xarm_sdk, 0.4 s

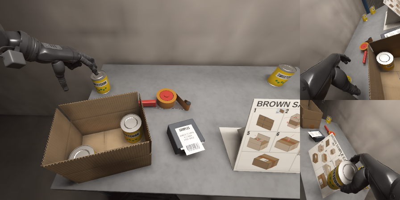R 286 -657 383, 7 6 -100, 79 61 9, 78, tips 16 1 125, 23 95 126, 6 94 125, -10 43 56, -22 42 51. L 418 267 297, 7 -5 -100, -74 66 -8, 92, tips 15 7 124, 24 -100 125, 6 -101 125, -10 -40 66, -22 -39 59. Base. Head 5 47. Camera 95 2 597, 64 6 -77, 9 -100 -1
right.set_servo_cartesian([286.4, -657.2, 382.5, 174.7, -0.1, 127.7])
right.set_gripper_position(695)
right.move_thumb(15.8, 1.3, 124.6)
right.move_index(23.3, 95.4, 125.7)
right.move_middle(5.8, 94.1, 125.4)
right.move_ring(-10.4, 42.9, 55.7)
right.move_little(-21.9, 41.6, 51.0)
left.set_servo_cartesian([418.2, 267.1, 296.9, -175.2, 0.4, -131.8])
left.set_gripper_position(817)
left.move_thumb(14.8, 6.8, 124.4)
left.move_index(23.8, -100.3, 125.0)
left.move_middle(6.2, -100.6, 125.2)
left.move_ring(-10.0, -40.3, 65.7)
left.move_little(-21.6, -39.5, 59.3)
base.move(0.0, 0.0, 0.0)
head.move(5.1, 47.0)

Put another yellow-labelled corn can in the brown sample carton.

right.set_servo_cartesian([289.8, -653.5, 385.5, 174.8, -0.1, 127.8])
right.set_gripper_position(562)
right.move_thumb(15.8, 31.3, 122.6)
right.move_index(22.1, 81.2, 126.7)
right.move_middle(6.0, 81.2, 124.4)
right.move_ring(-10.7, 43.1, 55.2)
right.move_little(-21.4, 41.6, 51.0)
left.set_servo_cartesian([420.9, 270.6, 294.6, -175.2, 0.2, -131.8])
left.move_thumb(14.9, 6.0, 124.5)
left.move_index(23.7, -100.3, 125.0)
left.move_middle(6.2, -101.0, 125.1)
left.move_little(-20.9, -39.6, 58.9)
base.move(0.3, 0.3, 0.0)
